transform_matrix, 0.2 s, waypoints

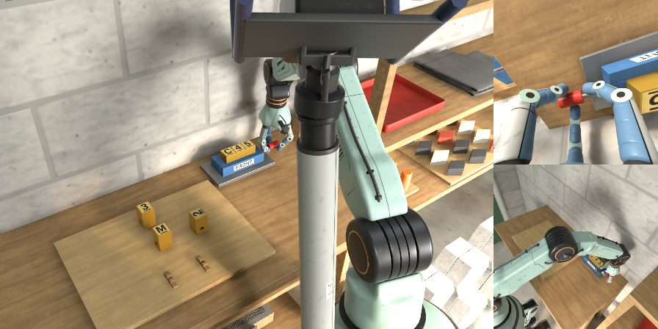R 557 -190 33, 0 2 -100, 74 67 1, 32, tips 0 -21 146, 20 9 145, -25 13 146. Base. Camera -377 557 904, 64 -45 -62, -56 -83 3
matrix: -0.672 0.741 0.003 0.557 0.741 0.672 0.018 -0.190 0.011 0.014 -1.000 0.033; gripper: 0.032; thumb: 0.000 -0.021 0.146; index: 0.020 0.009 0.145; middle: -0.025 0.013 0.146
base: 0.000 0.000 0.000

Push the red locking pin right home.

matrix: -0.672 0.741 0.003 0.557 0.741 0.671 0.019 -0.190 0.012 0.014 -1.000 0.033; gripper: 0.039; thumb: 0.000 -0.028 0.146; index: 0.023 0.013 0.146; middle: -0.024 0.013 0.146
base: 0.000 0.000 0.001
